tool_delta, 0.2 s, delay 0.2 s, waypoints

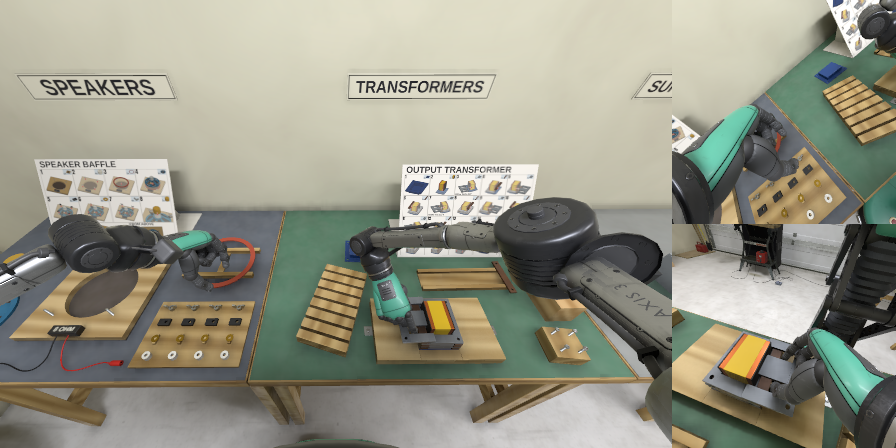R 184 578 294, 50 86 1, 2 0 -100, 25, tips 14 20 124, 14 75 125, 7 45 63, -10 43 56, -22 42 51. L -245 421 308, 17 98 -4, -26 1 -97, 26, tips 15 -18 125, 15 -75 126, 6 -43 74, -10 -40 66, -22 -39 60. Base. Head 0 42. Camera 650, 0 68 74, 100 0 0

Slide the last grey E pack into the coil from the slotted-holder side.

R501500498499501501501t501498500i500500500m500499507r500498506l501498505 L500500500500500500501t500500500i500500500m500500500r500499500l500500500 B500500500 E496499
